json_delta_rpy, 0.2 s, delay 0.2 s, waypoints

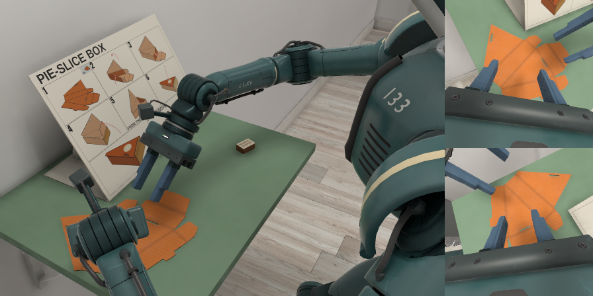R 506 27 94, 26 63 -73, 92 -39 -1, 43. L 522 137 91, 46 -58 -67, -76 -65 5, 70. Base. Camera 171 562 635, 27 -77 -58, -94 -34 1

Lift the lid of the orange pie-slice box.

{"right": {"position": {"x": 1.2, "y": 2.6, "z": -16.0}, "rotation": {"roll": 0.3, "pitch": -0.1, "yaw": 0.4}, "grip": 0.00}, "left": {"position": {"x": 52.1, "y": 20.7, "z": -14.0}, "rotation": {"roll": 4.6, "pitch": 5.7, "yaw": 5.4}}, "base": {"forward": 0.1, "left": 0.4, "turn_left": 0.0}}
